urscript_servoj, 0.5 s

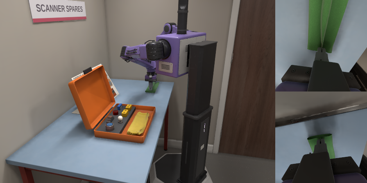R joints 113 7 -2 86 6 -31 63, 521 -302 836, 0 0 -100, -87 -49 0, 2. L joints 82 -3 64 81 -73 -75 48, 396 -94 836, 0 0 -100, -87 -49 0, 2. Torso joints 830. Base. Camera -697 1153 1453, 66 -66 -36, -71 -70 -2
servoj([1.9696, 0.1268, -0.0350, 1.5028, 0.0996, -0.5365, 1.0953]) # right
rq_move(249) # right
servoj([1.4369, -0.0579, 1.1166, 1.4200, -1.2791, -1.3115, 0.8404]) # left
rq_move(249) # left
set_torso([0.830])
set_base([0.000, 0.000, 0.0000])

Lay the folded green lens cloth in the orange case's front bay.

servoj([1.9613, 0.1640, -0.0490, 1.5744, 0.0672, -0.4405, 1.0388]) # right
rq_move(195) # right
servoj([1.4003, -0.1107, 1.0923, 1.4132, -1.3211, -1.2889, 0.8980]) # left
rq_move(195) # left
set_base([0.000, 0.000, -0.0002])
